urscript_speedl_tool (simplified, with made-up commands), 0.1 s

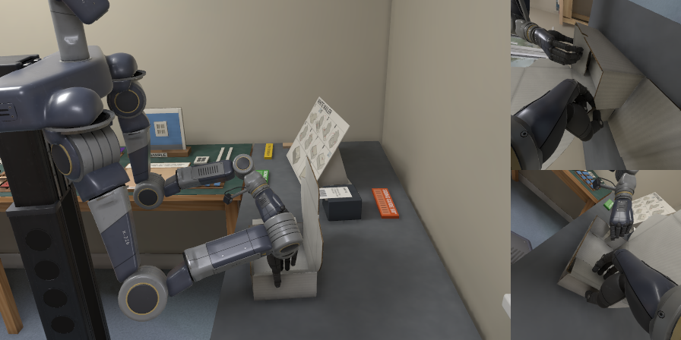R 20 686 910, 0 100 6, 1 -6 100, 43, tips 15 18 124, 21 75 125, 4 77 125, -12 72 122, -28 74 109. L 57 702 1131, 61 79 0, -3 2 100, 0, tips 18 -37 107, 19 -51 108, 6 -45 62, -10 -43 56, -22 -42 51. Base. Camera 749, -2 40 92, 100 5 0

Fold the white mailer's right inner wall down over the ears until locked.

right: speedl(in_tool([0.003, 0.001, 0.043, 0.39, 0.02, -0.04]), a=5)
right: rq_move(165)
right: set_thumb([0.000, 0.000, 0.000])
right: set_index([0.000, 0.000, 0.000])
right: set_middle([0.000, 0.000, 0.000])
right: set_ring([0.000, -0.016, 0.000])
right: set_little([-0.001, -0.014, 0.000])
left: speedl(in_tool([0.000, 0.000, 0.000, 0.00, 0.00, 0.00]), a=5)
left: rq_move(255)
left: set_thumb([0.000, 0.000, 0.000])
left: set_index([0.000, 0.000, 0.000])
left: set_middle([0.000, 0.000, 0.000])
left: set_ring([0.000, 0.000, 0.000])
left: set_little([0.000, 0.000, 0.000])
set_base([0.000, 0.000, 0.00])
